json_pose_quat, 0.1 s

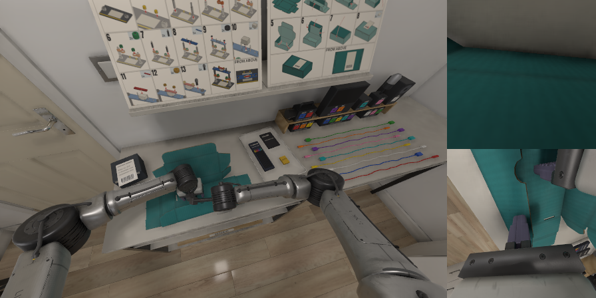R 422 -51 42, 26 1 -97, 97 2 26, 0. L 484 59 15, 0 0 -100, -5 -100 0, 70. Base. Head -14 54. Camera 231 -18 670, 57 -14 -81, -24 -97 0
{"right": {"position": [0.422, -0.051, 0.042], "rotation": [0.090, 0.693, 0.709, 0.096], "gripper": 0.000}, "left": {"position": [0.484, 0.059, 0.015], "rotation": [0.000, 1.000, -0.027, 0.001], "gripper": 0.070}, "base": [0.000, 0.000, 0.000], "head": [-0.243, 0.944]}

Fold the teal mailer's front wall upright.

{"right": {"position": [0.426, -0.052, 0.020], "rotation": [0.090, 0.694, 0.708, 0.093]}, "left": {"position": [0.480, 0.059, 0.005], "rotation": [0.002, 1.000, -0.031, -0.002]}}
